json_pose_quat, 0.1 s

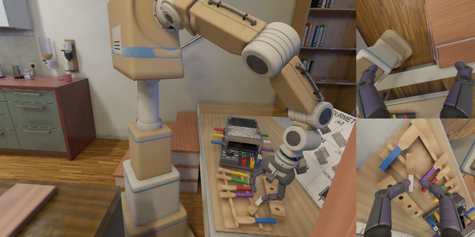R 207 -525 72, -12 27 -96, -28 91 29, 21, tips 0 -19 146, 0 18 146. L 105 415 179, 1 0 -100, 67 75 1, 126, tips 0 90 136, 0 -90 137. Base. Camera -264 -846 515, 42 84 -35, 90 -44 3
{"right": {"position": [0.207, -0.525, 0.072], "rotation": [0.039, 0.149, -0.977, -0.145], "gripper": 0.021, "thumb": [0.000, -0.019, 0.146], "index": [0.000, 0.018, 0.146]}, "left": {"position": [0.105, 0.415, 0.179], "rotation": [0.002, 0.356, 0.934, 0.002], "gripper": 0.126, "thumb": [0.000, 0.090, 0.136], "index": [0.000, -0.090, 0.137]}, "base": [0.000, 0.000, 0.000]}

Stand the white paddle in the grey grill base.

{"right": {"position": [0.208, -0.525, 0.069], "rotation": [0.036, 0.147, -0.978, -0.143], "index": [0.000, 0.018, 0.147]}, "left": {"index": [0.000, -0.089, 0.136]}}
